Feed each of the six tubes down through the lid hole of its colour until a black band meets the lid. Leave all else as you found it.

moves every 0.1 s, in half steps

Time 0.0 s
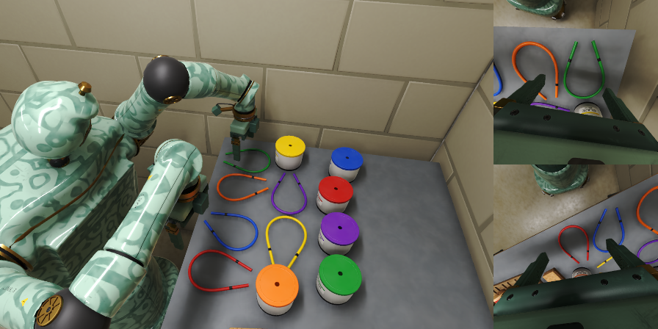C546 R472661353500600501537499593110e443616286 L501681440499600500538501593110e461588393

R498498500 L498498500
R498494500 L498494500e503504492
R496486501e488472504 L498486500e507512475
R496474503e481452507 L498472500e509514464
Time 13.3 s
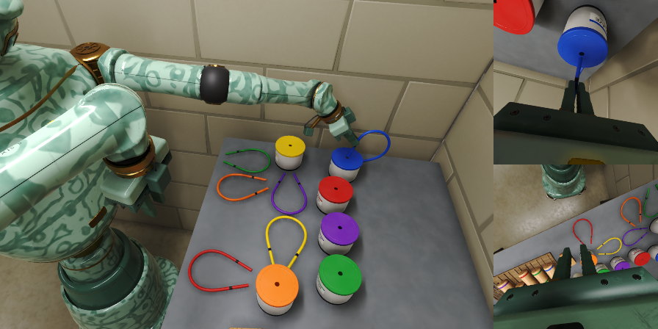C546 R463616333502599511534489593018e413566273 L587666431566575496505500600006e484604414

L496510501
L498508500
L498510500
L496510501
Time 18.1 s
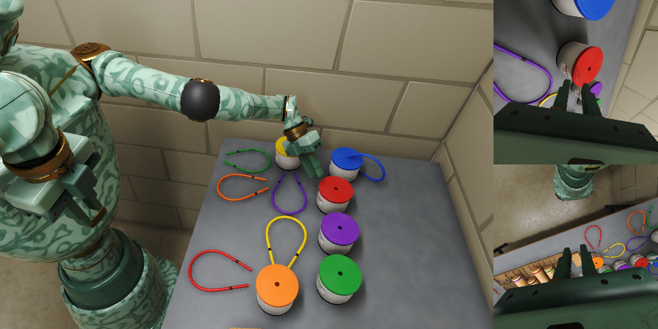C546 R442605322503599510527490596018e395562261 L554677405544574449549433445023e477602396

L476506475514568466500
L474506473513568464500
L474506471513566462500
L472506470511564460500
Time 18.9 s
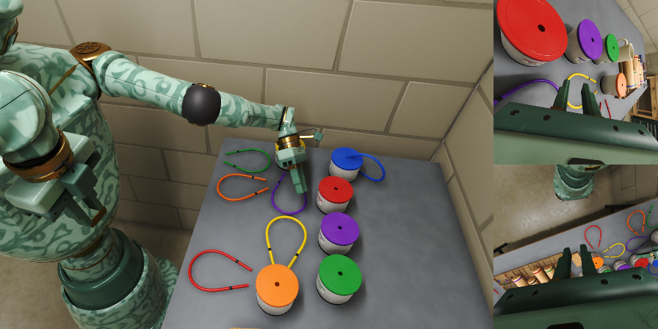C546 R442605322503599510527490596018e395562261 L542679391525565428448446434023e477605396

L453510448510554456500
L452508442512552458500
L447510437515550460500e474486455
L444514433517548461500e469484452
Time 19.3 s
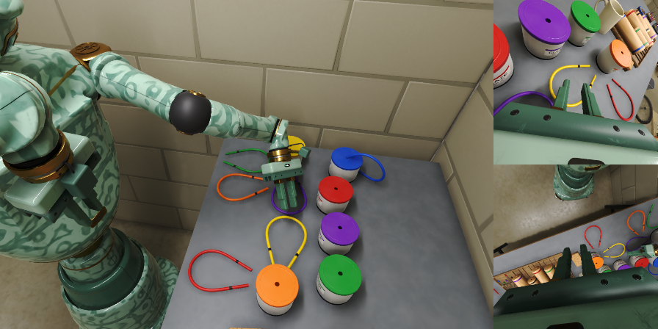C546 R442605322503599510527490596018e395562261 L532682379517565426414473456023e472605388

L442522427517546465500e458492445
L441528425520542469500e461482453
L447540435517534475500e476474473
L459544449514524482500e490480489
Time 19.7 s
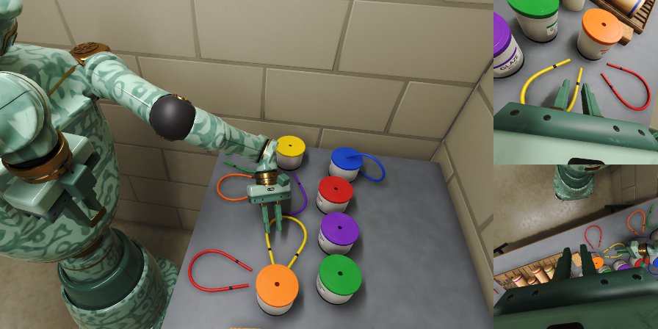C546 R442605322503599510527490596018e395562261 L520689364512572431402497480023e465601379

L478538471509514491500e498494498
L492524487e500502502
L496512499
L498504500500500500500
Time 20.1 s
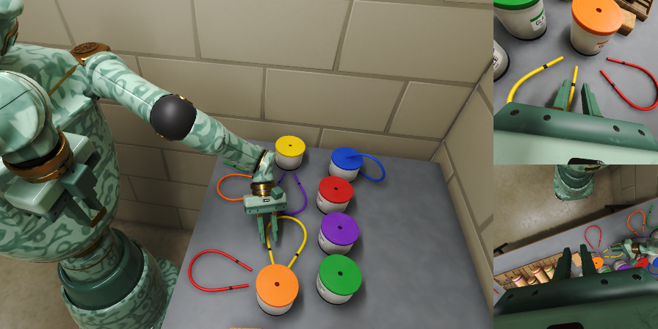C546 R442605322503599510527490596018e395562261 L518694361511573433401500484023e465601379

hold
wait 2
L501506504
L501512506500498500500
L501514506
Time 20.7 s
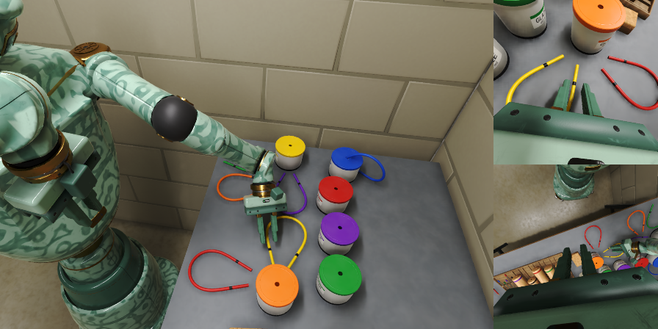C546 R442605322503599510527490596018e395562261 L518695362511573433401500484023e466602379

L503514504
L502518502
L500520500
L498516500
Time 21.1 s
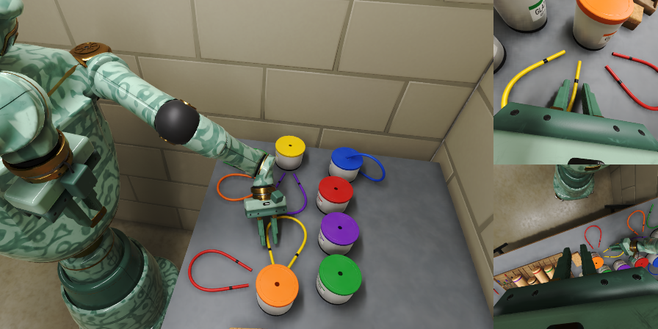C546 R442605322503599510527490596018e395562261 L519699362511573433401500483023e467605380

L498510502
hold
L500500500
hold
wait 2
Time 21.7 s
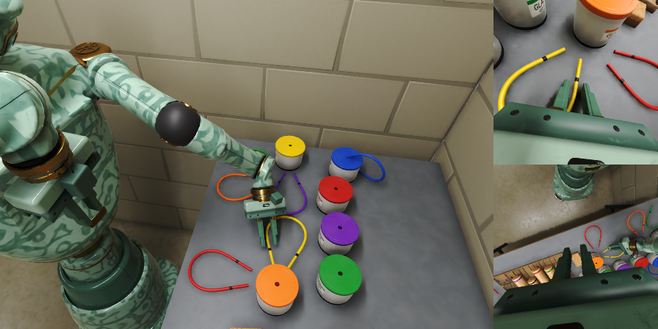C546 R442605322503599510527490596018e395562261 L519701363512573433401500483023e467606380

L500500500500500500477
hold
hold
hold
L498488500500500502500
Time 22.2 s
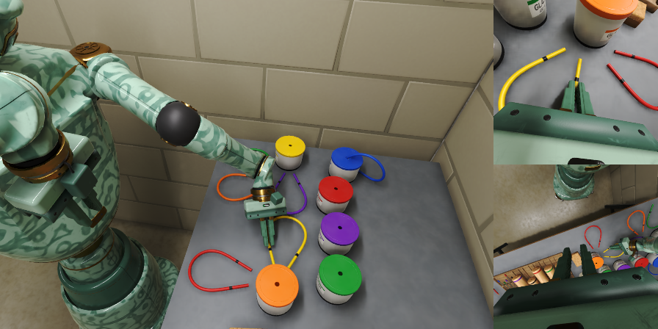C546 R442605322503599510527490596018e395562261 L519701363512573433401500483006e467606380

L498468500
L503436504499496510500
L503404510499490522500e498434500
L506388513497484537500e501426510
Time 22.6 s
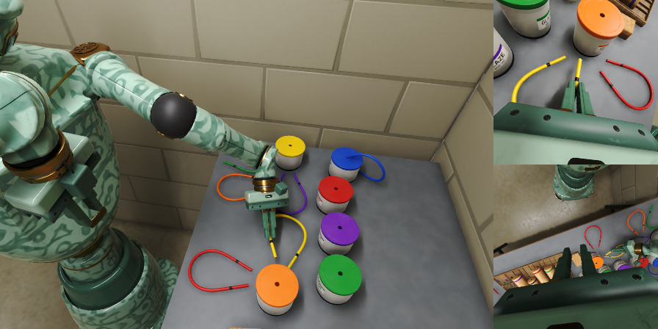C546 R442605322503599510527490596018e395562261 L519688363508574433402492479006e466598379

L508390515498478547500e509434521
L511400519499474553500e511450525
L511408523500472557500
L512418527502468560500
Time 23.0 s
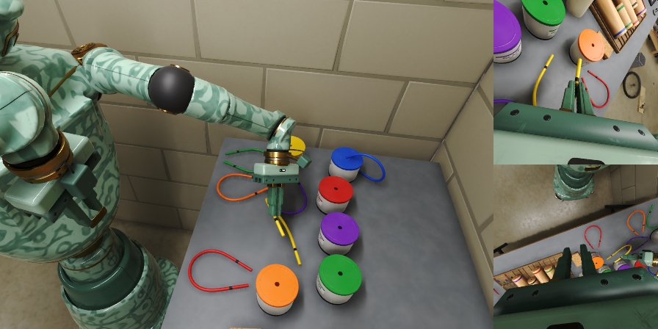C546 R442605322503599510527490596018e395563261 L521667367494573432417459463006e467586383

L512426529504466560500
L514434528508464559500
L514440530510462559500
L515446532512458559500
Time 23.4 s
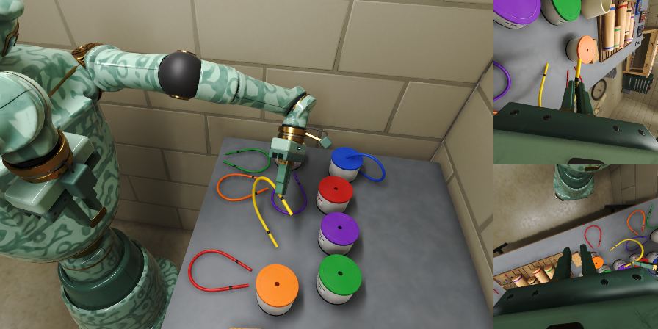C546 R442605322503599510527490596018e395563261 L524653373480571433454433442006e471583391

L513452535514456557500
L513456537516454556500
L515462538517452554500
L516468540519450552500
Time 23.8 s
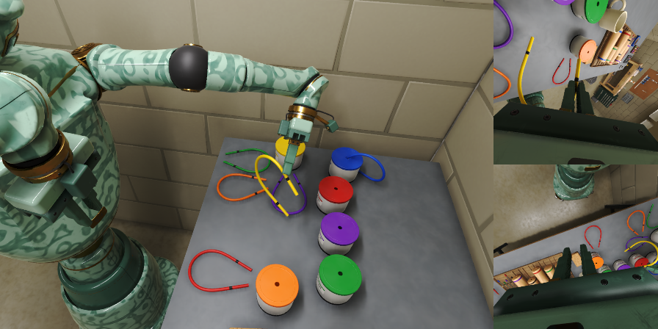C546 R442605322503599510527490596018e395563261 L527644380474570433505432427006e475583397

L516472542521448550500
L518476544522446545500
L518480544522444543500
L516484544522442541500
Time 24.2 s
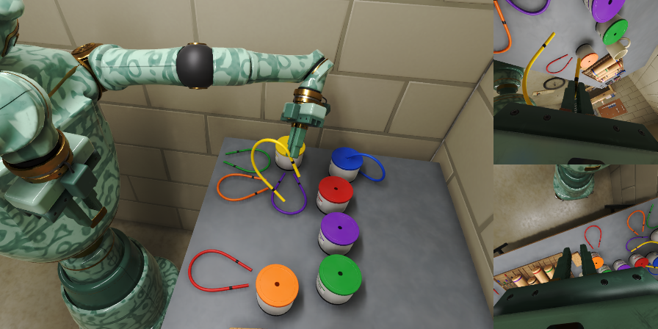C546 R442605322503599510527490596018e395563261 L531639389476571434554454430006e477585401

L516488546522440539500
L517490548519438536500
L517494548519436534500
L519496548518432532500e502510498
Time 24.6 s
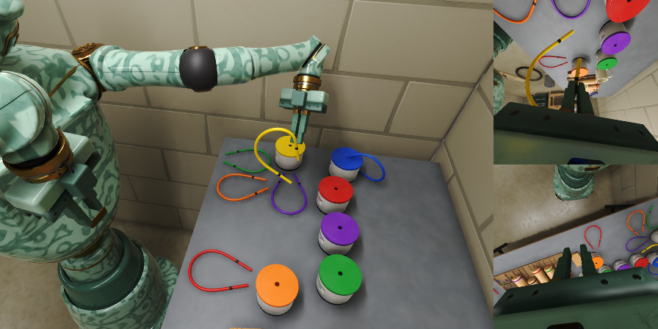C546 R442605322503599510527490596018e395563261 L535637400486576436589482459006e478587402

L518498546516432528500e499504496
L519502548513430524500
L519504548511428523500
L521504548509428521500
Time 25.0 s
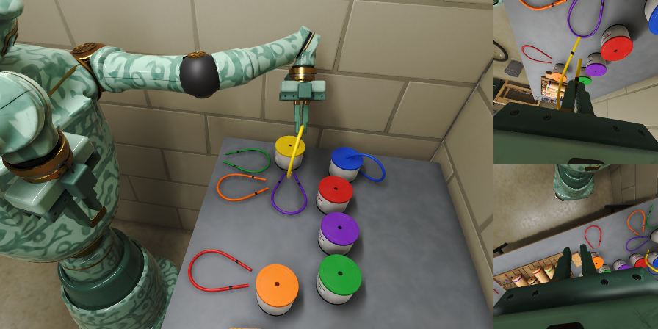C546 R442605322503599510527490596018e395562261 L539637410502581441600503508006e478590400

L521508548508428517500
L521512548510426511500
L521514548509426505500
L521526548508428499500
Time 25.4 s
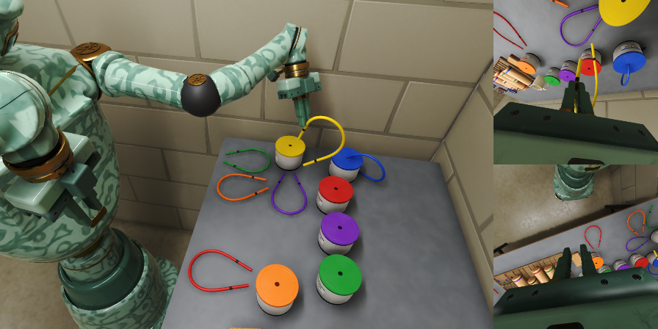C546 R442605322503599510527490596018e395562261 L544639420524585454581509558006e477602396

L522544545509434493500
L514572543509448491500
L499604540505466493500
L484604547501482496500
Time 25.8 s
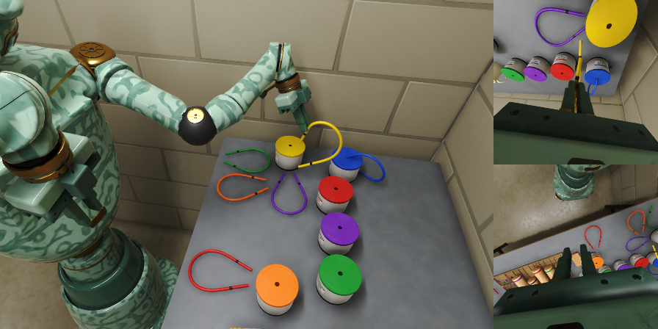C546 R442605322503599510527490596018e395562261 L546653429542586471554501584006e474621393

L470574561
L468536559
L477514539
L488504518
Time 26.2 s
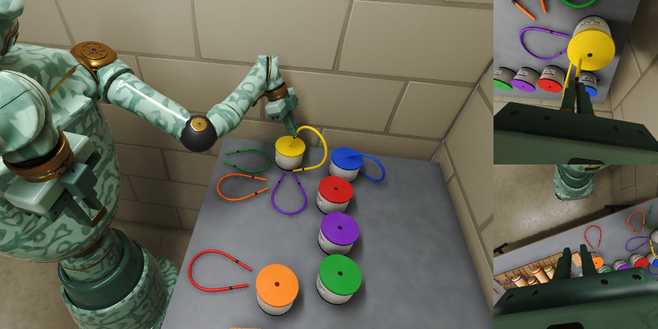C546 R442605322503599510527490596018e395562261 L541664439544585473552501586006e473627397

L495500507
hold
L498498502
hold
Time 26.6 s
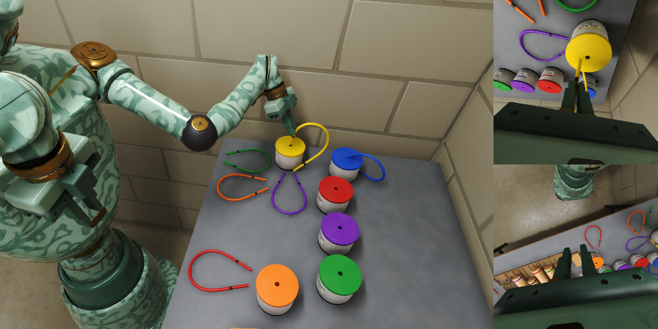C546 R442605322503599510527490596018e395562261 L540664440544586473552501586006e474627397

hold
hold
hold
hold
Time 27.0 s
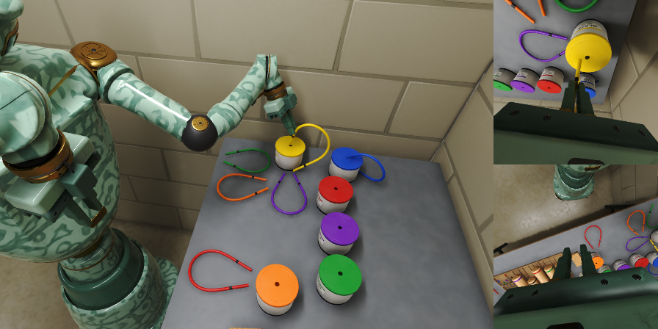C546 R442605322503599510527490596018e395562261 L540664440544586473552501586006e474627397

hold
hold
hold
hold
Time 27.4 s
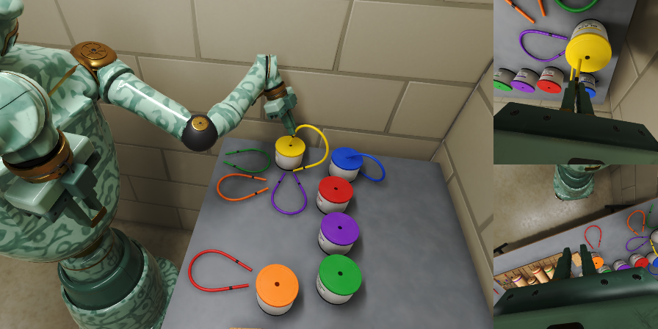C546 R442605322503599510527490596018e395562261 L540664440544586473552501586006e474627397

L500500502
L503500506
L505502507
L507502509
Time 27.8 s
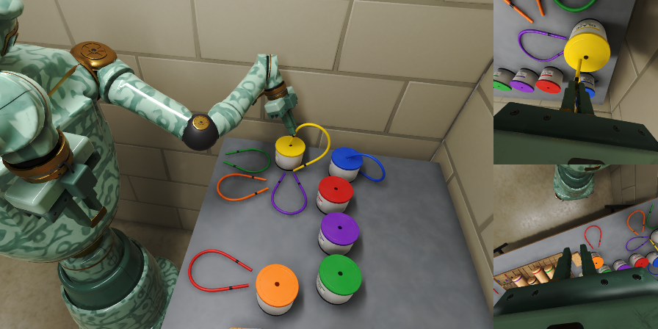C546 R442605322503599510527490596018e395562261 L541664441544586473552501586006e474627398

L507502509
L505502507
L505502507
L503502506
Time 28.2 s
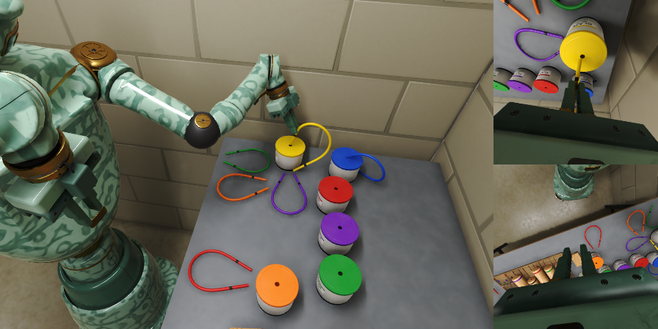C546 R442605322503599510527490596018e395562261 L543665443544586473552501586006e475627400

L503504504
L500506502
L498508502
L496510503
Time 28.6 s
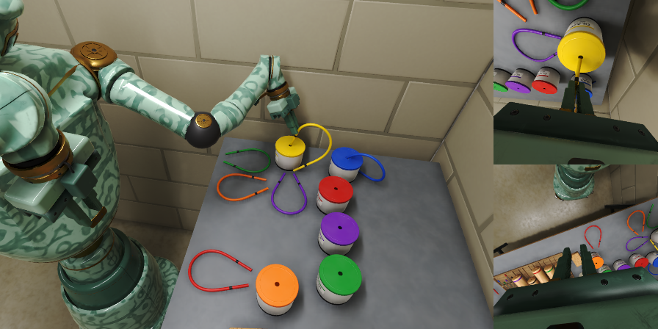C546 R442605322503599510527490596018e395562261 L543666443544586473552501586006e475628401

L496510503
L496508501
L496508501
L496510501502500502500
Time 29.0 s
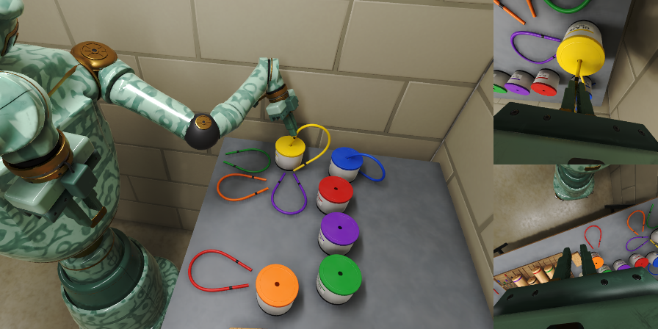C546 R442605322503599510527490596018e395562261 L542668444544586473552501586006e475629401

L498510500503500504500
L500510500505500505500
L498510502505500505500
L498510500505500505500
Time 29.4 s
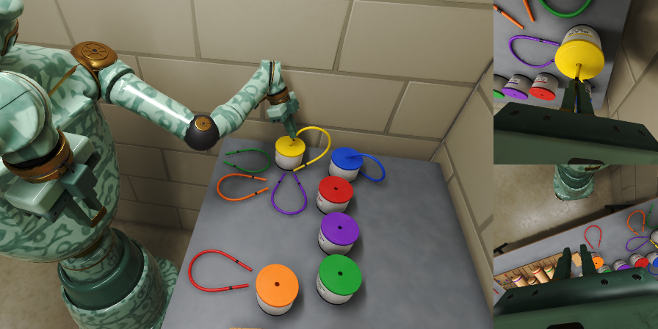C546 R442605322503599510527490596018e395562261 L542671444541588475552500586006e474630401

L498508500503500508500
L498508500503500508500
L498508500505500505500
L498510500505500505500
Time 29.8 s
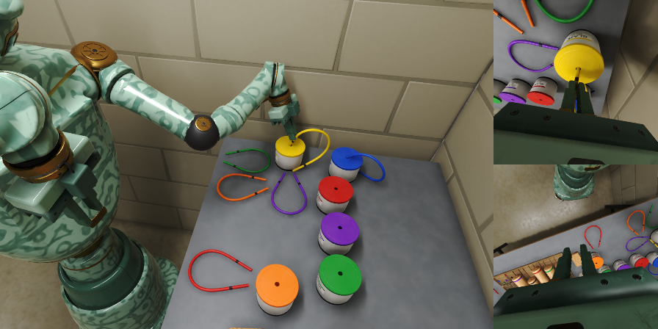C546 R442605322503599510527490596018e395562261 L542673444536590478552500586006e474631402

L498510500505500507500
L498510502505500507500
L496510503505500507500
L496508503505500505500
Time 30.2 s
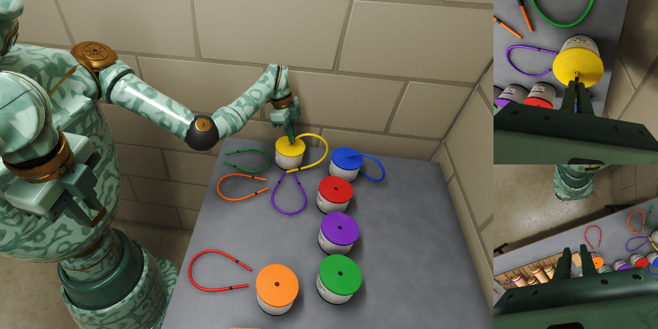C546 R442605322503599510527490596018e395562261 L542675444531593481552500586006e474631402

L496508503505502505500
L496508501503502508500
L496508503503500508500
L496508503505500507500
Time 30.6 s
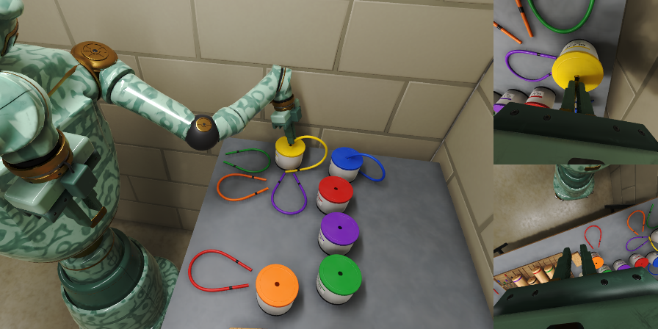C546 R442605322503599510527490596018e395562261 L541677444527595484552500585006e474632403

L496508503505500507500
L498504500508500511500
L500500500508500511500
L500498500505500507500
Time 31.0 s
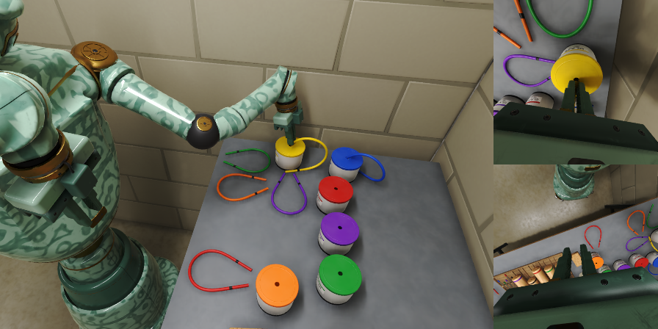C546 R442605322503599510527490596018e395562261 L541678445519597488552500585006e475631404

hold
hold
L500498500500500500517
hold
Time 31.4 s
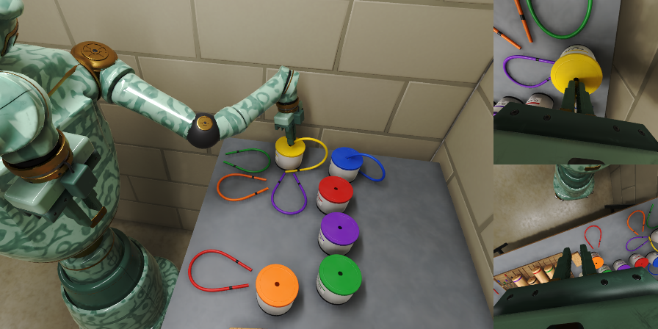C546 R442605322503599510527490596018e395562261 L541678445518598489552500585017e475631404

hold
L498500500
L498498500
L498492500
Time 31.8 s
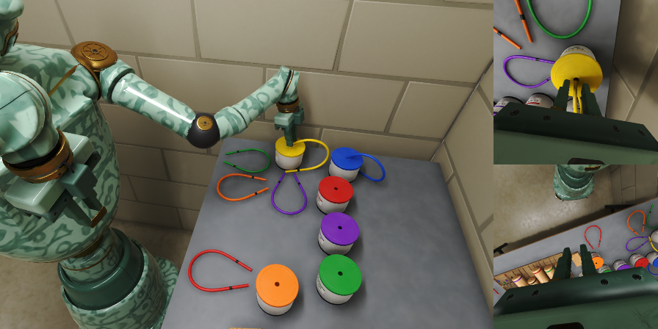C546 R442605322503599510527490596018e395562261 L541678445518598489552500585023e475631404

L494480501
L482454502498496502500
L466432505497492506500
L438452504496480519500
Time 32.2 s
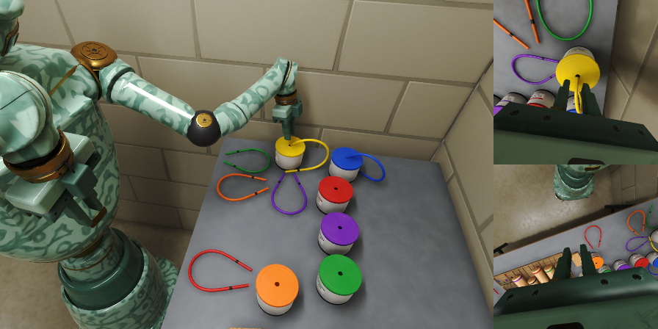C546 R442605322503599510527490596018e395562261 L537670445517598489550501587023e476627402

L412492504494468529500
L406530509495458535500
L414550520499454538500
L421558531503452538500
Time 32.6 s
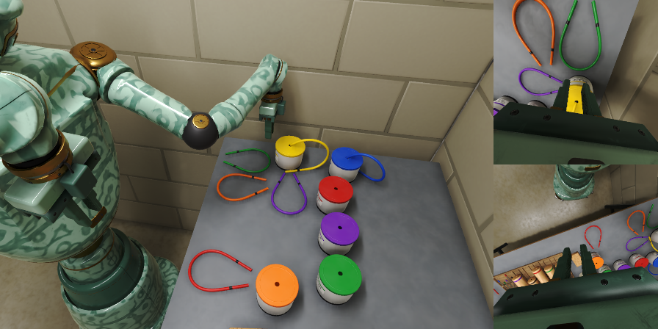C546 R442605322503599510527490596018e395562261 L520673447498599488522512597023e474627398

L425554539507450537500
L423550541511450535500
L425546541513452533500
L438552533511462525500
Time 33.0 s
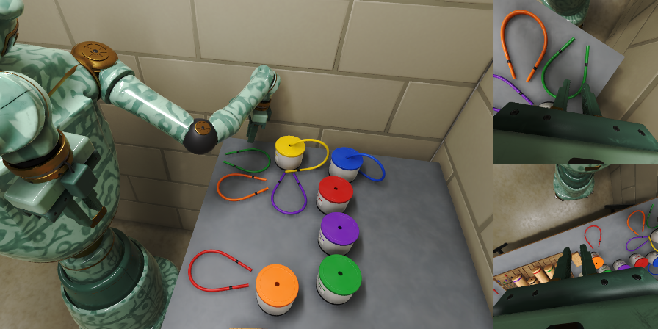C546 R442605322503599510527490596018e395562261 L504684455478597490484506599023e473635402

L459560522510476517500
L477550509505488507500
L490532503
L498514500500500500500
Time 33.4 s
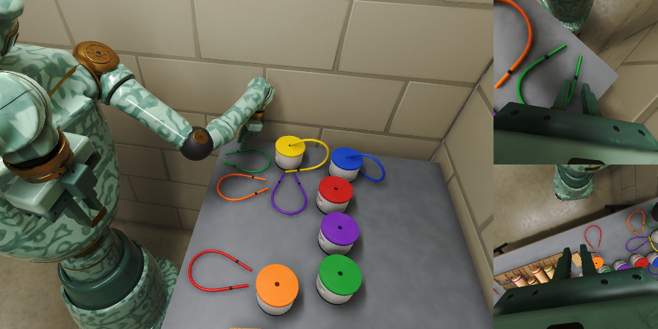C546 R442605322503599510527490596018e395562261 L498694458472596491472501596023e469644405

hold
hold
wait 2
L498510498
L498520498
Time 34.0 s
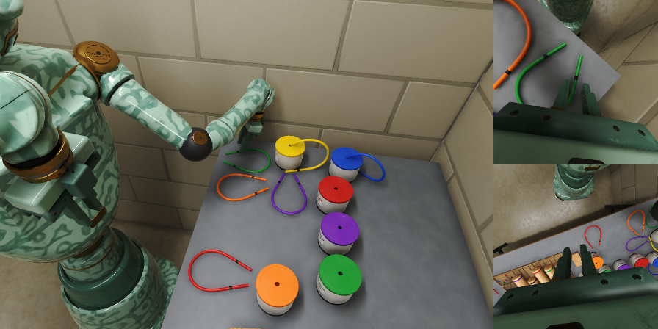C546 R442605322503599510527490596018e395562261 L498695458472596492473500596023e468645406

L498524498
L498522500
L498518500
L498510500
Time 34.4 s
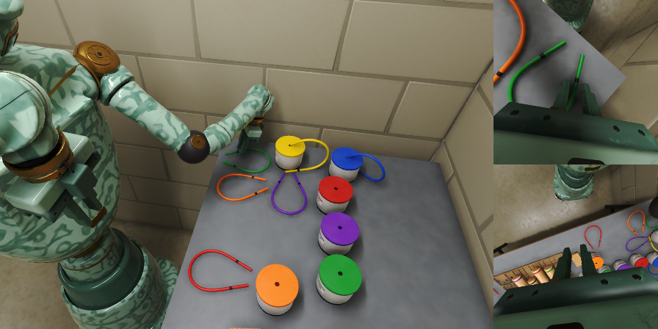C546 R442605322503599510527490596018e395562261 L498700458472596492473500596023e466648407

L500504500
hold
hold
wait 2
L500500500502500500477
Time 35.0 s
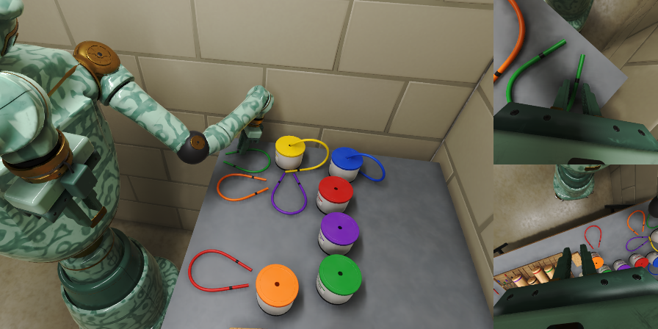C546 R442605322503599510527490596018e395562261 L498701458472596492473500596023e466649407

hold
hold
hold
L498488500
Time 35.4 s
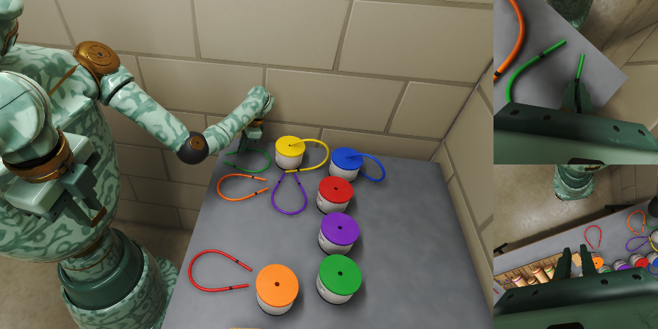C546 R442605322503599510527490596018e395562261 L498700458472596493473499596006e466649407

L500470500
L503438495501502494500
L509400489502504486500
L515378478505504479500
